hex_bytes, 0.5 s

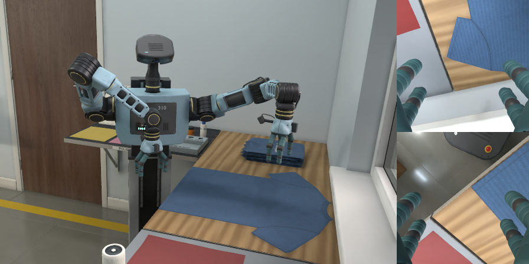R -162 606 1416, -1 100 0, 83 0 56, 90, tips 19 -53 131, 19 54 131, -19 54 131, -19 -54 131. L 303 451 1234, 0 100 1, 52 0 86, 88, tips 19 52 131, 19 -53 131, -19 -53 131, -19 53 131. Base. Camera 779, 1 30 96, 100 -5 0

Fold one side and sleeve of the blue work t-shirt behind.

74B9759AC7F17FE57161D80087780480078480580078480580087C8057007AEC1580A8027105948007978018008538038008648018007AD803800800800
